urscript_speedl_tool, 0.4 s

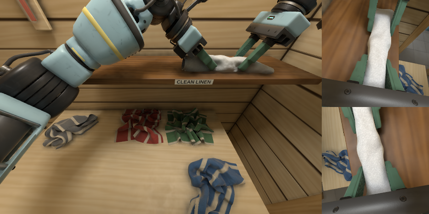R 240 119 335, -43 90 0, 0 0 100, 39. L 149 119 336, 77 64 0, -1 0 -100, 31. Base. Head 0 42. Camera 1263, 0 67 74, 100 0 0

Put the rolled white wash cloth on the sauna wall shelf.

speedl(in_tool([-0.001, -0.001, 0.003, 0.00, 0.00, 0.00]), a=5) # right
rq_move(174) # right
speedl(in_tool([-0.003, 0.000, 0.001, 0.00, 0.00, 0.00]), a=5) # left
rq_move(191) # left
set_base([0.000, 0.000, 0.000])
set_head([0.00, 0.00])
